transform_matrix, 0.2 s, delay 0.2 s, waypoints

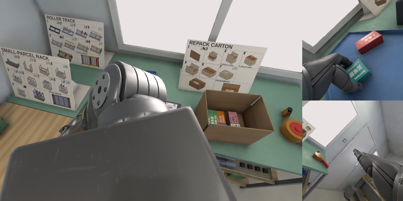R 503 -340 1100, 56 31 -77, 67 37 64, 25, tips 47 87 63, 22 121 82, 4 129 85, -15 122 82, -34 104 71. L 35 588 838, 5 -4 -100, -65 -76 0, 43, tips 14 -12 105, 18 -68 105, 3 -67 105, -11 -67 102, -23 -70 92. Base. Head 75 57. Camera 69 68 1575, 14 53 -83, 97 -26 0
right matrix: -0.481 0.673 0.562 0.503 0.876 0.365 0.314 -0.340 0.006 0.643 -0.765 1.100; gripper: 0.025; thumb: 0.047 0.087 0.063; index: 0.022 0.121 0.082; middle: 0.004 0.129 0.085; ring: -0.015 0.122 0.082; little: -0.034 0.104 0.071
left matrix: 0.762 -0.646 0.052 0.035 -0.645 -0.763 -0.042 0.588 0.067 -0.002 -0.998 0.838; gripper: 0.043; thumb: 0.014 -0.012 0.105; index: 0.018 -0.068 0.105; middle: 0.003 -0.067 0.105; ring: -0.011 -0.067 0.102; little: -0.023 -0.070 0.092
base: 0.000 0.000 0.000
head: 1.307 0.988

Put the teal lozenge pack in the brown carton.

right matrix: -0.481 0.673 0.562 0.504 0.876 0.366 0.313 -0.339 0.006 0.643 -0.766 1.100; index: 0.022 0.120 0.082; ring: -0.015 0.121 0.082
left matrix: 0.762 -0.646 0.052 0.035 -0.645 -0.763 -0.042 0.588 0.067 -0.002 -0.998 0.848; gripper: 0.029; thumb: 0.011 -0.022 0.103; index: 0.018 -0.062 0.104; middle: 0.003 -0.061 0.105; ring: -0.011 -0.065 0.102; little: -0.023 -0.072 0.092
base: 0.000 0.001 0.000
